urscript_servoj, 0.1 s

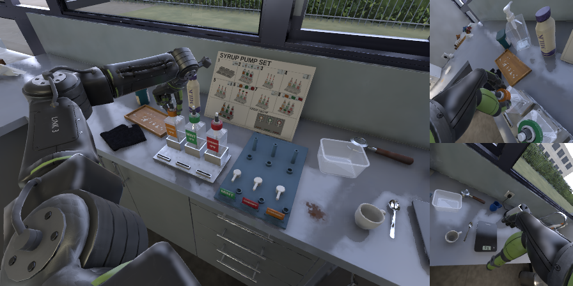R joints 98 23 -62 80 -119 100 -132, 585 -108 371, 0 0 -100, 100 0 0, 96, tips 15 -12 123, 21 106 124, 4 106 125, -13 107 122, -28 104 102. L joints 114 83 -115 86 56 -93 96, 400 644 173, 0 0 -100, 8 -100 0, 27, tips 20 -26 124, 24 -67 125, 6 -69 125, -10 -43 56, -22 -41 51. Torso joints 450. Base. Head 48 41. Camera 80 65 577, 50 56 -66, 74 -67 0
servoj([1.7182, 0.4032, -1.0797, 1.3903, -2.0753, 1.7375, -2.3120]) # right
rq_move(0) # right
set_thumb([0.015, -0.012, 0.123]) # right
set_index([0.021, 0.106, 0.124]) # right
set_middle([0.004, 0.106, 0.125]) # right
set_ring([-0.013, 0.107, 0.122]) # right
set_little([-0.028, 0.104, 0.102]) # right
servoj([1.9858, 1.4428, -2.0033, 1.5047, 0.9809, -1.6313, 1.6822]) # left
rq_move(184) # left
set_thumb([0.020, -0.026, 0.124]) # left
set_index([0.024, -0.067, 0.125]) # left
set_middle([0.006, -0.069, 0.125]) # left
set_ring([-0.010, -0.043, 0.056]) # left
set_little([-0.022, -0.041, 0.051]) # left
set_torso([0.450])
set_base([0.000, 0.000, 0.0000])
set_head([0.8398, 0.7123])

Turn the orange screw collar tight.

servoj([1.9864, 1.4480, -2.0035, 1.5096, 0.9786, -1.6254, 1.6728]) # left
rq_move(222) # left
set_thumb([0.016, -0.034, 0.122]) # left
set_index([0.024, -0.063, 0.124]) # left
set_middle([0.006, -0.065, 0.124]) # left
set_little([-0.021, -0.041, 0.051]) # left
set_base([0.000, 0.000, -0.0002])
